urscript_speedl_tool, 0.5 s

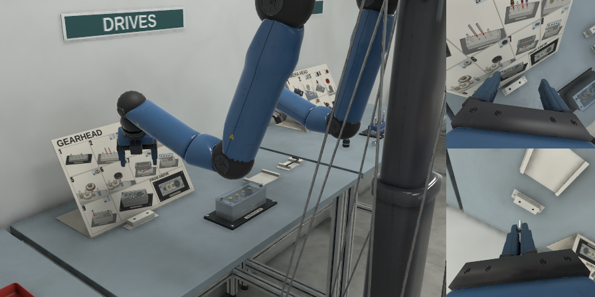R 72 529 1625, -30 89 35, -9 34 -94, 9. L -252 483 1276, -6 86 50, 99 0 13, 80. Base. Camera 677, 0 33 94, 100 1 0

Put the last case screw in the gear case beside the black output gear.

speedl(in_tool([0.015, 0.208, -0.092, 0.00, -0.22, -1.98]), a=5) # right
rq_move(254) # right
speedl(in_tool([0.000, 0.000, 0.000, 0.00, 0.00, 0.00]), a=5) # left
rq_move(37) # left
set_base([0.000, 0.000, 0.000])
